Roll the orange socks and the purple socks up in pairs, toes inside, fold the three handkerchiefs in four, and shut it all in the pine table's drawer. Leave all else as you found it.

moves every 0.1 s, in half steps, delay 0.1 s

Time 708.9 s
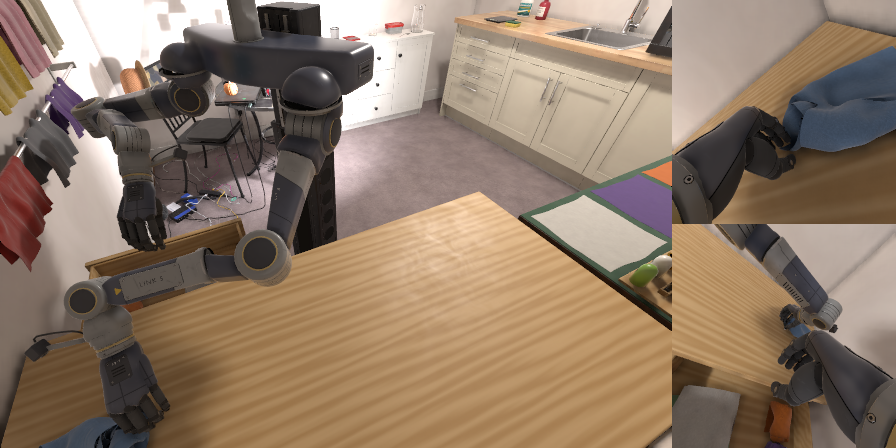C543 R393630382505598483524482405029t515525625i521569625m504569625r487570622l472572609e328591470 L406662298507599488450514585019t515470624i521436625m504436625r487438622l472436609e466609346

Lt500496499i500502500m500501500l500502500
L501500502t499503501i500498501m500499501
Lt500497500i500502500m500501500r500501500l500501500
Lt500502501i500501500m499500500
Lt500496499i500503499m500502499r500502500l500501500
Lt500500501i500501500m500501500r500501500
Lt500495499i500502500m501502500r500501500l500501500
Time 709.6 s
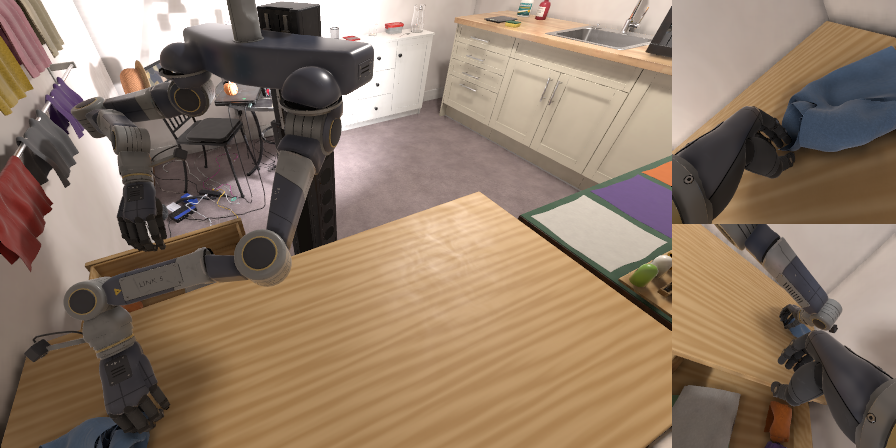C543 R393630382505598483524482405029t515525625i521569625m504569625r487570622l472572609e328591470 L406662298507599488450514585013t515466624i521439625m504437625r487442622l472439609e466609346

L502500499t500502500i500499500m500499500
Lt500496499i500502500m500501500r500501500l500502500
Lt500502501i500501500m500502500r500497500l501498500
Lt500499500i500501500m500501500r500501500l501501500
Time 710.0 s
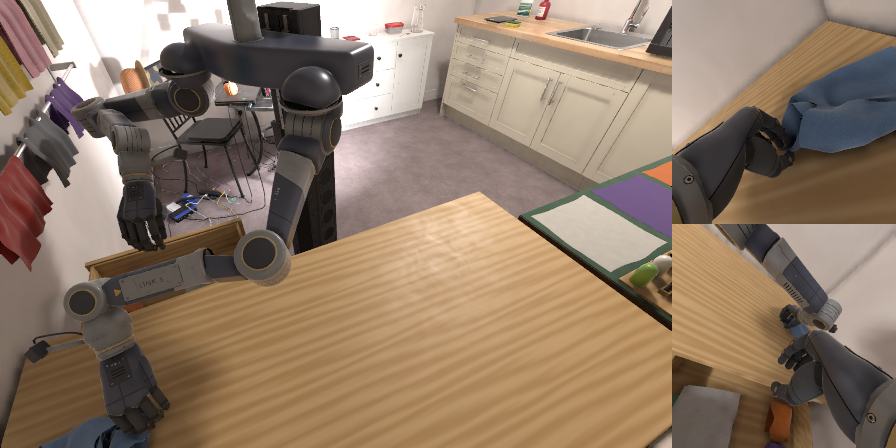C543 R393630382505598483524482405029t515525625i521569625m504569625r487570622l472572609e328591470 L406663298507599488450514585011t515465623i521440625m504438625r487442622l472441609e465609346

Lt500495499i500503499m500502500r500502500
Lt501490497i500505498m500502499l500503500
hold
L503498501m500502499r500501500
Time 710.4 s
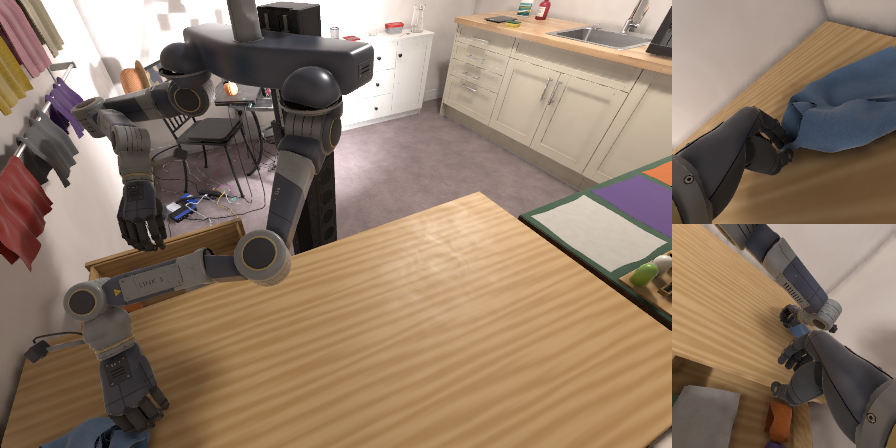C543 R393630382505598483524482405029t515525625i521569625m504569625r487570622l472572609e328591470 L406662298507599488450514585001t516459622i521444624m504440624r487444622l473442609e465609346

hold
L502500499t500497499
hold
hold
hold
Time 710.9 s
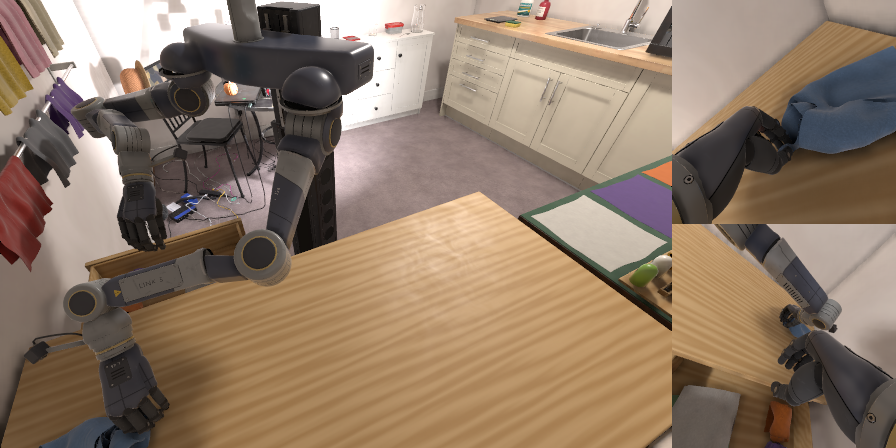C543 R393630382505598483524482405029t515525625i521569625m504569625r487570622l472572609e328591470 L406663298507599488450514585000t516457622i521444624m504442624r487444622l473442609e465609346

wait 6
L506486505499506498500
L510476508497512499500
L512472507497514499500
L511472509496514498500e524490489
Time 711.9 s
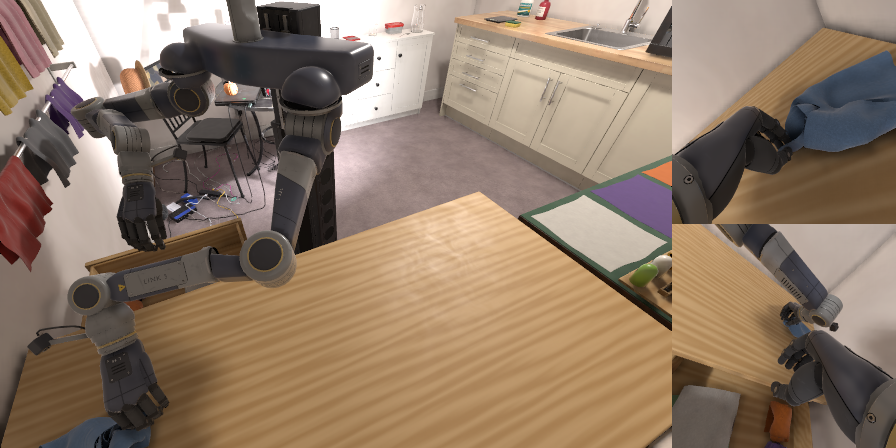C543 R393630382505598483524482405029t515525625i521569625m504569625r487570622l472572609e328591470 L407659298507599486455515588000t516457622i521444624m504442624r487444622l473442609e468609346

L510472510496514498500
L508472509497514499500
L510470508497512499500
L512470507496512498500
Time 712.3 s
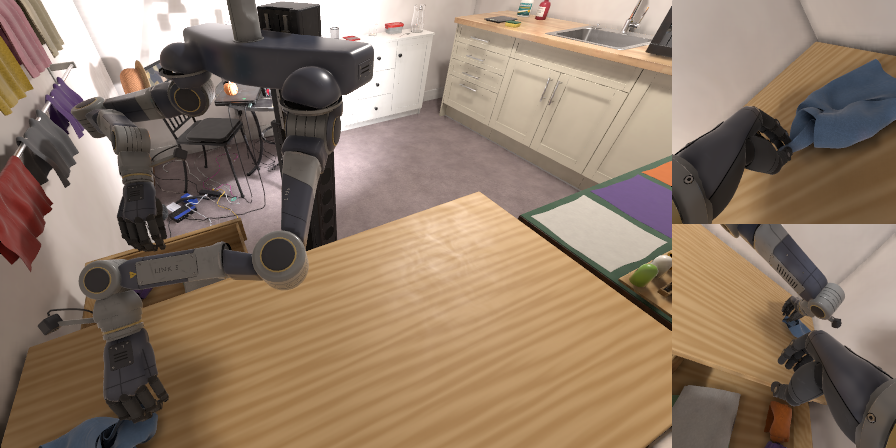C543 R393630382505598483524482405029t515525625i521569625m504569625r487570622l472572609e328591470 L409653300506598483465518592000t516457622i521444624m504442624r487444622l473442609e474607343

L511472509496514498500
L511474509497514499500
L510472508497514499500
L510472508496514498500
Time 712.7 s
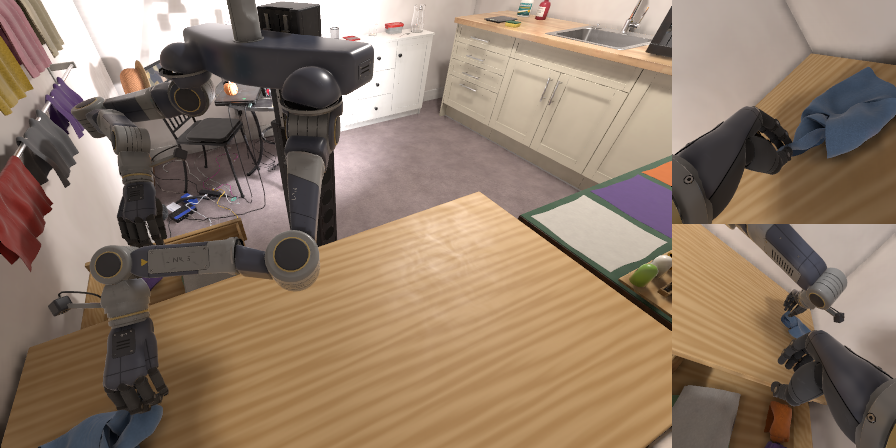C543 R393630382505598483524482405029t515525625i521569625m504569625r487570622l472572609e328591470 L411647302505598480475521594000t516457622i521444624m504442624r487444622l473442609e480606342

L510472508496514498500e522484493
L510474508497512499500e522484493
L506484505
L502494503500502500500
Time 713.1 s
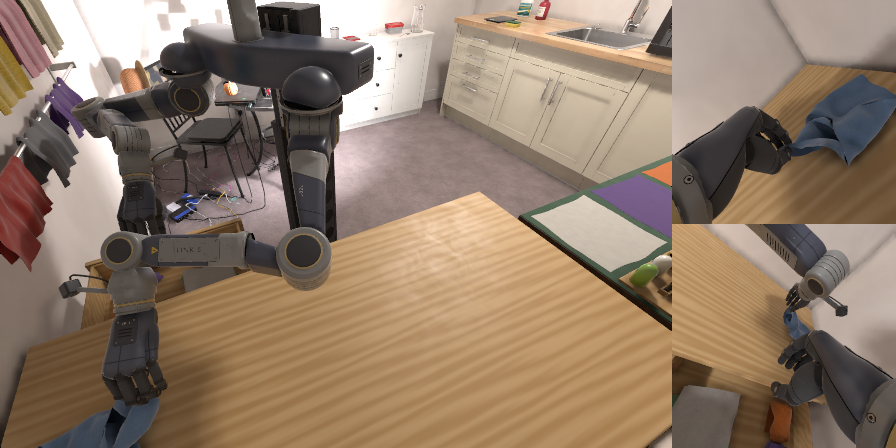C543 R394630382505598483524483405029t515525625i521569625m504569625r487570622l472572609e328591470 L413642303504597477484524596000t516457622i521444624m504442624r487444622l473442609e485603340

hold
hold
hold
hold
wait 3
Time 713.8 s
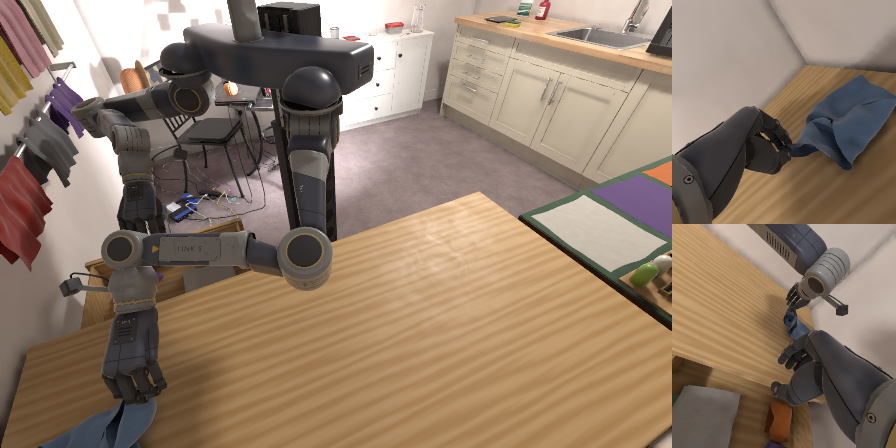C543 R394630382505598483524483405029t515525625i521569625m504569625r487570622l472572609e328591470 L413642303504597477484524596000t516457622i521444624m504442624r487444622l473442609e486603340

L501500502498500501500
L501496502498502501500
L499482506496510501500
L497468509493518500500
L493460512493522500500
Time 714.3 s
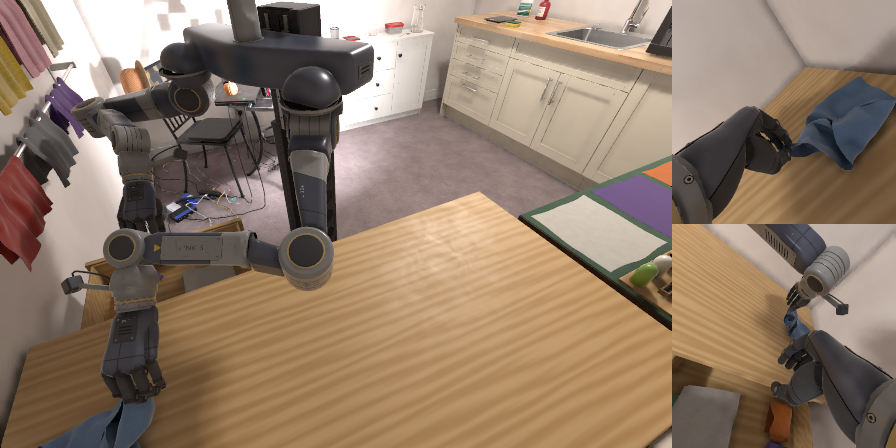C543 R393630382505598483524483405029t515525625i521569625m504569625r487570622l472572609e328591470 L413640303503597475487525596000t516457622i521444624m504442624r487444622l473442609e487603340

L492456513494522502500
L492454513494522502500e520478494
L491452511493524500500e522474493
L492450513493524500500e520476494
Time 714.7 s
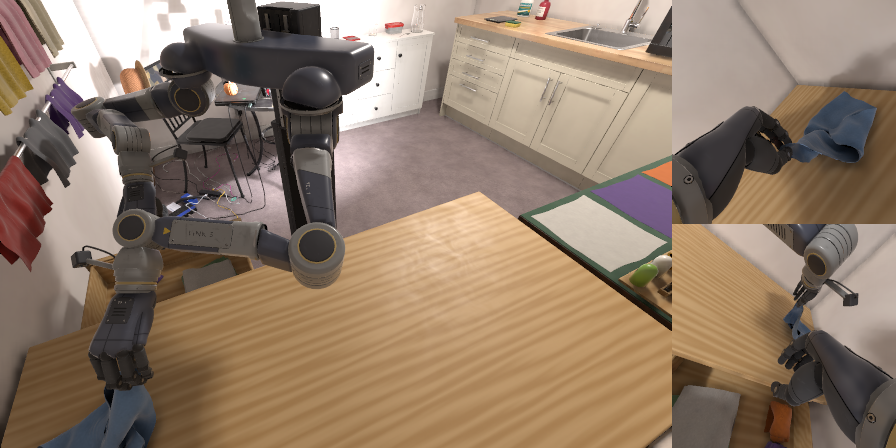C543 R394630382505598483524483405029t515525625i521569625m504569625r487570622l472572609e328591470 L411631305498595470503530595000t516457622i521444624m504442624r487444622l473442609e491599339

L492448513492522503500e517478496
L492448513492522503500e519478496
L493448515494522502500e518478498
L491448516493522500500e519478496
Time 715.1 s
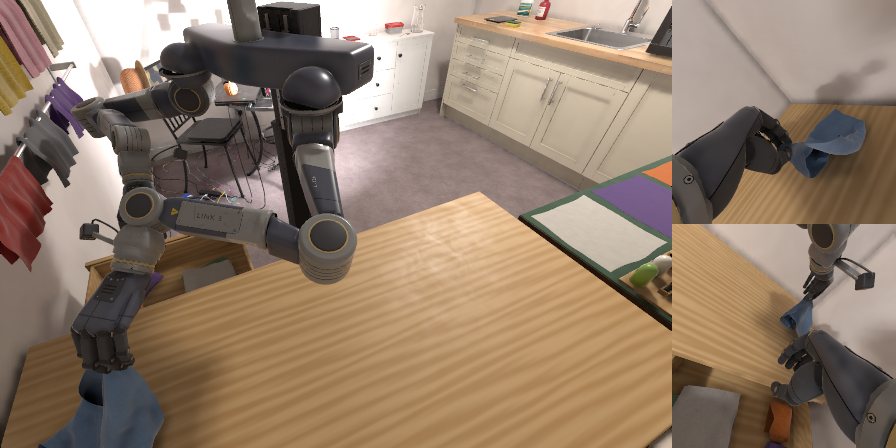C543 R394630382505598483524483405029t515525625i521569625m504569625r487570622l472572609e328591470 L408620308491593465520536591000t516457622i521444624m504442624r487444622l473442609e495594338

L491450516493524500500e516480499
L491450516492522503500e519480499
L493452515492522503500
L494452516494522502500
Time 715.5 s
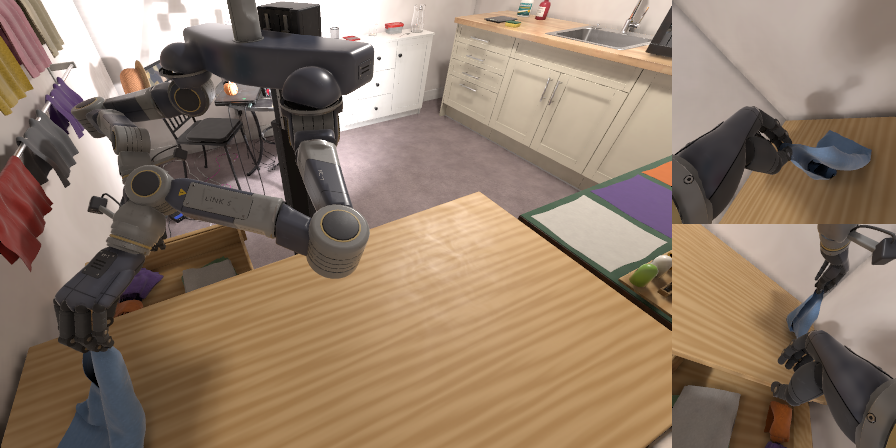C543 R394630382505598483524483405029t515525625i521569625m504569625r487570622l472572609e328591470 L406609311484591463535541585000t515457622i521444624m504442624r487444622l473442609e499589337

L495452518495520503500
L492452520496520505500
L492452520496520505500e516484501
L492452520495520506500e516482501
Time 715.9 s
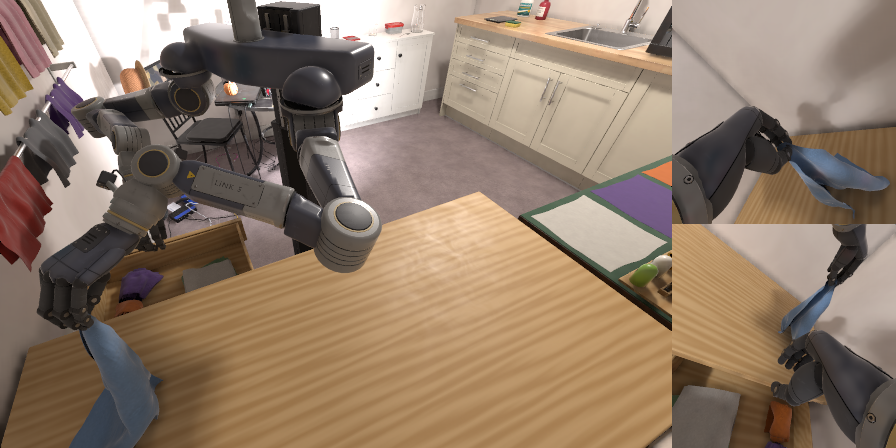C543 R394630382505598483524483405029t515525625i521569625m504569625r487570622l472572609e328591470 L404599314476589462547545576000t515457622i521444624m504442624r487444622l473442609e503586337

L493450522495520506500
L493450522496520505500
L493452522495520503500
L493454522495520503500
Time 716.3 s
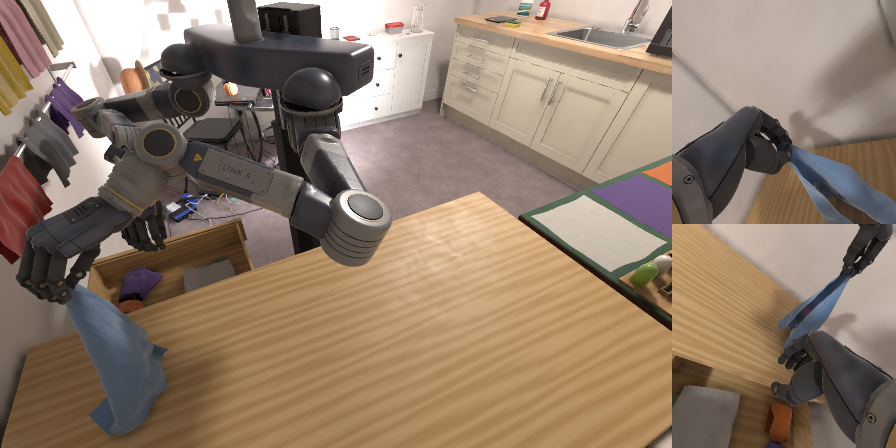C543 R394630382505598483524483405029t515525625i521569625m504569625r487570622l472572609e328591470 L402588318467587463556549567000t515457622i521444624m504442624r487444622l473442609e506582338

L493454522496520505500e507486503
L492454520496520505500e508488502
L492456520495520506500e507486503
L492458520495520506500e504492502
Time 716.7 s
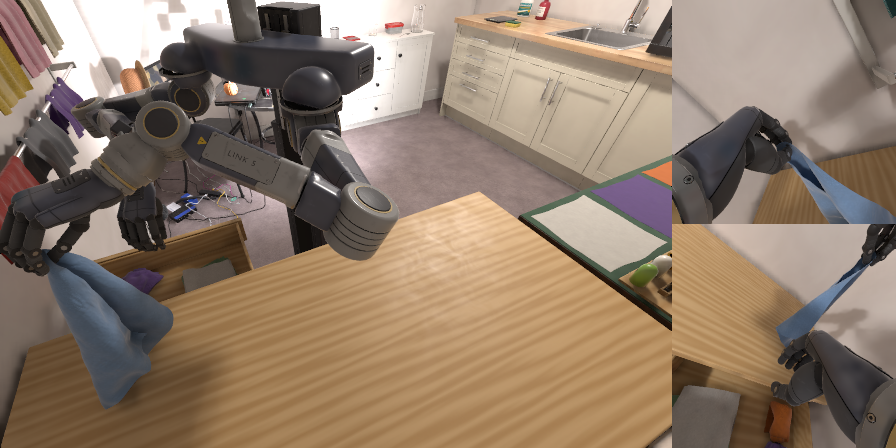C543 R394630382505598483524483405029t515525625i521569625m504569625r487570622l472572609e328591470 L399578323459585466564553556000t515457622i521444624m504442624r487444622l473442609e508579338

L494460519496520505500e506498501
L495464518496520505500e504496502
L497468514495518503500
L498480508497510502500
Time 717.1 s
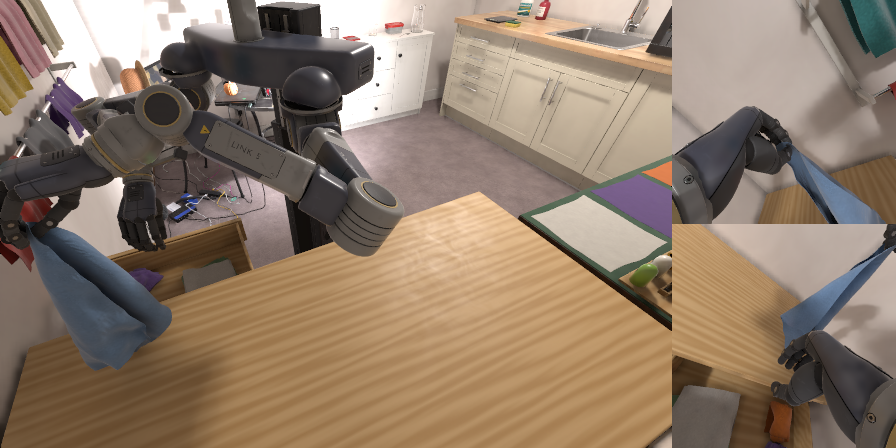C543 R394630382505598483524483405029t515525625i521569625m504569625r487570622l472572609e328591470 L397569327451582470569558544000t515457622i521444624m504442624r487444622l473442609e510578339

L501492504
hold
hold
hold
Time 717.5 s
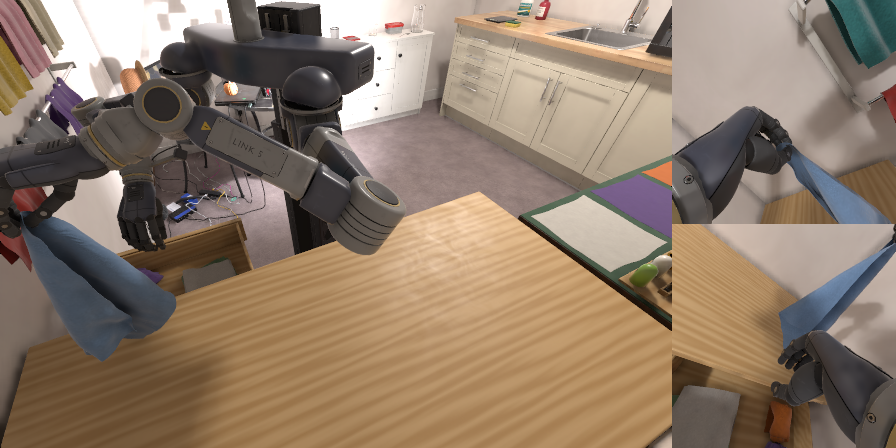C543 R394630382505598483524483405029t515525625i521569625m504569625r487570622l472572609e328591470 L397567328449581471571559540000t515457622i521444624m504442624r487444622l473442609e510577339

hold
hold
hold
hold
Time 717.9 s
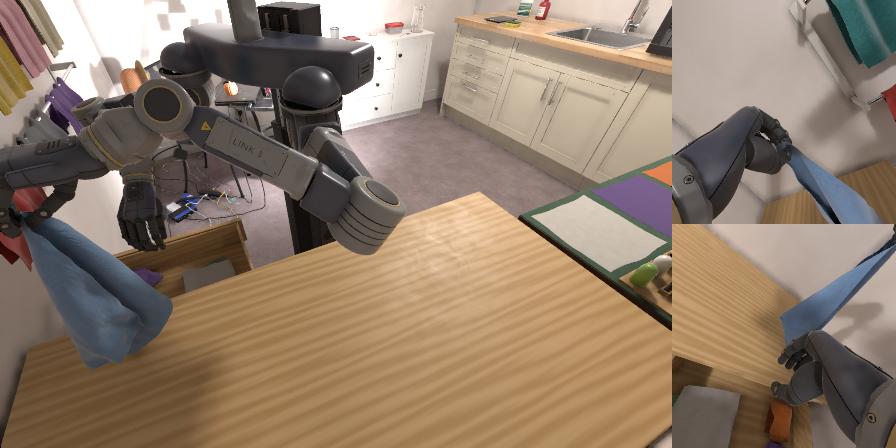C543 R394630382505598483524483405029t515525625i521569625m504569625r487570622l472572609e328591470 L397567328449581471570559540000t515457622i521444624m504442624r487444622l473442609e510578339

hold
hold
hold
B499500503
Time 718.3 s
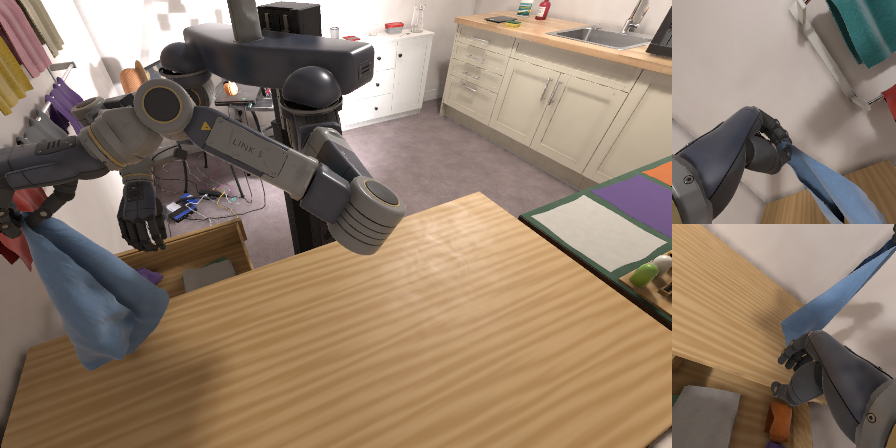C543 R394630382505598483524483405029t515525625i521569625m504569625r487570622l472572609e328591470 L397567328449581471570559540000t515457622i521444624m504442624r487444622l473442609e510578339

B496499509
B492498518
B487496528
B483495537
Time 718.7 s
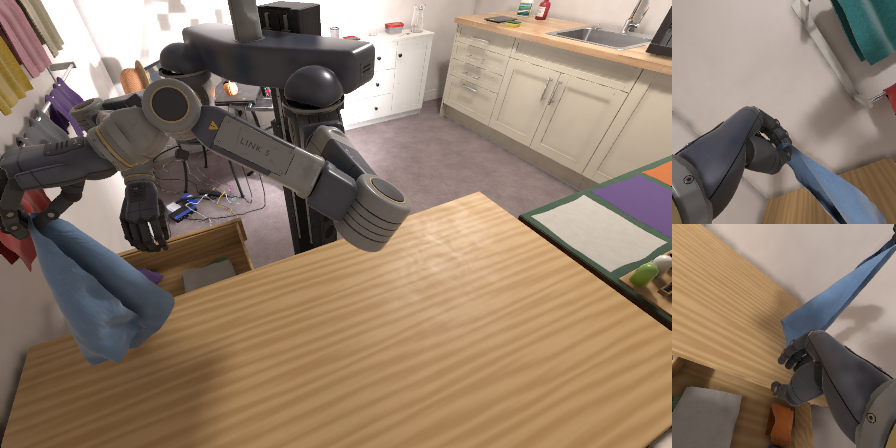C543 R396630381505598483527483405029t515525625i521569625m504569625r487570622l472572609e328591468 L401567327450581470569559542000t515457622i521444624m504442624r487444622l473442609e514577342

B480494545
B477493553
B474492560
B472491565
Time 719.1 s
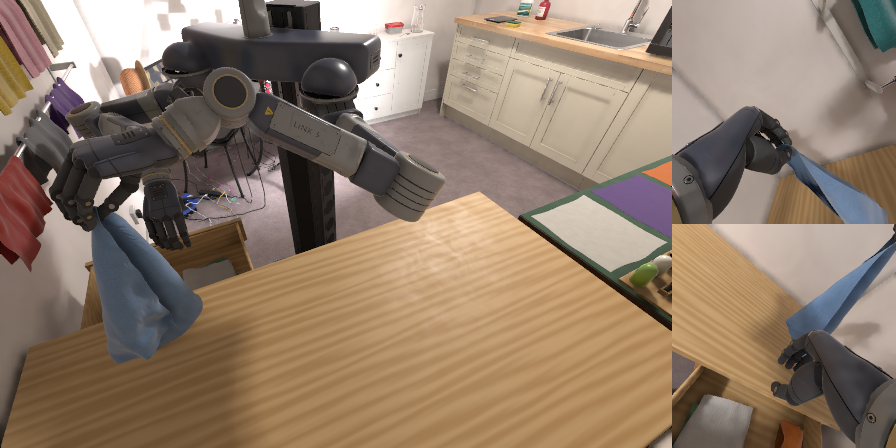C543 R410630383507598484539483410029t515525625i521569625m504569625r487570622l472572609e331591459 L422567330454581463563559551000t515457622i521444624m504442624r487444622l473442609e532577359

B470491570
B468490574
B466489577
B466489579
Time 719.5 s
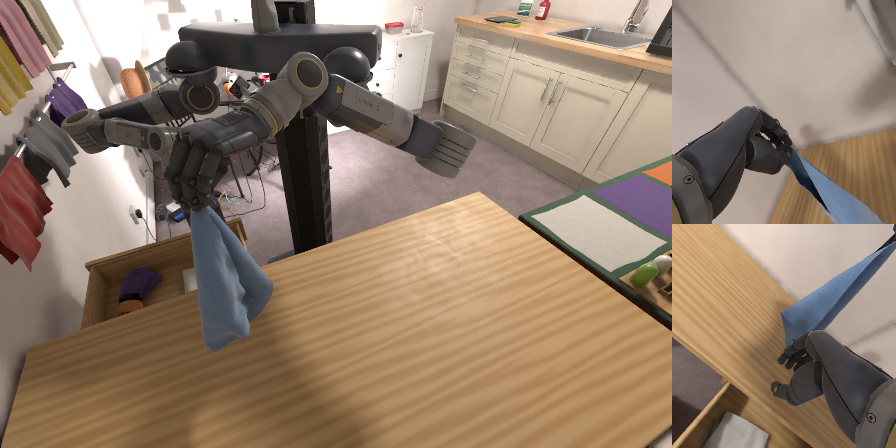C543 R430630388510598486558483420029t515525625i521569625m504569625r487570622l472572609e337591446 L453567339463581454551559563000t515457622i521444624m504442624r487444622l473442609e554577391

B466489581
B466488580
B466489578
Li500502500 B467489576
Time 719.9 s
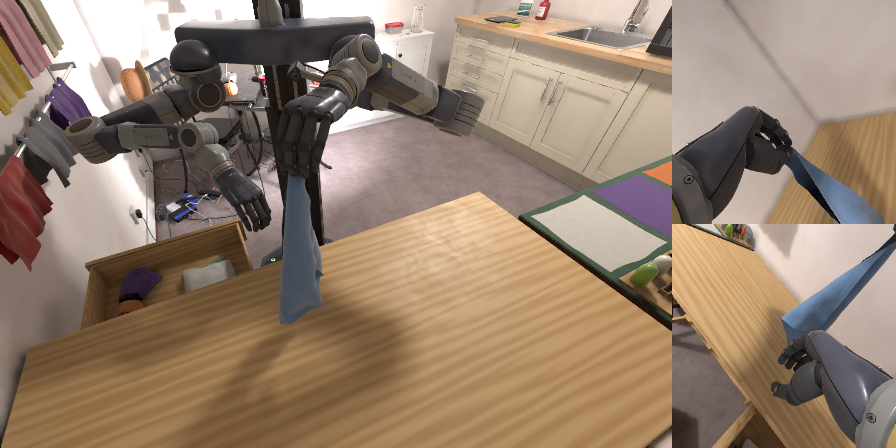C543 R452630399513598489575483437029t515525625i521569625m504569625r487570622l472572609e347591433 L486567357475581447534559573000t515457622i521444624m504442624r487444622l473442609e571578432

B468490573
Lt501497499r500501500l500501500 B470491568
Li499503499 B473492562
Lm500501500 B476492556
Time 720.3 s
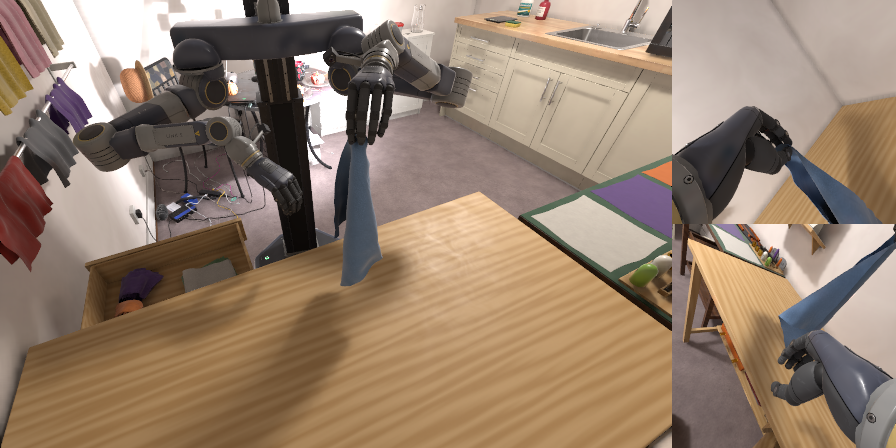C543 R468630414516598492588483455029t515525625i521569625m504569625r487570622l472572609e359591423 L511567381488581442517559579000t515457622i521444624m504442624r487445622l473443609e578578473

B479493549
B483495540
Lt501496499 B486496532
B490497523
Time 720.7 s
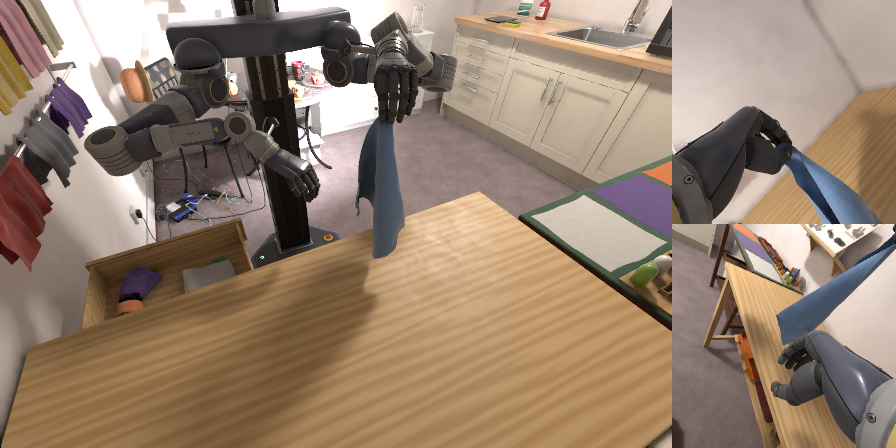C543 R477630426517598495593483469029t515525625i521569625m504569625r487570622l472572609e368591418 L524567400497581441505559581000t515457622i520444624m504442624r487445622l473443609e577578500

B494499514
hold
Ll500501500
Lr500501500
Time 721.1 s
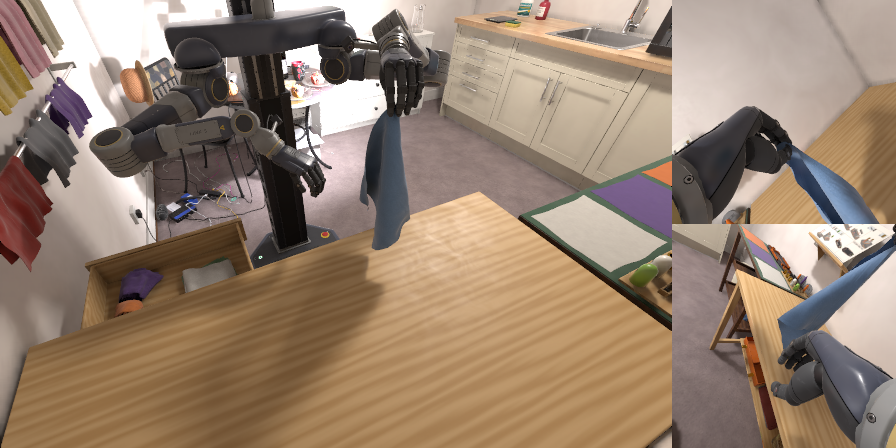C543 R480630430517598495595483473029t515525625i521569625m504569625r487570622l472572609e371591417 L528567406500581441501559581000t515457622i520444624m504442624r487445622l473443609e576578509

hold
hold
hold
hold
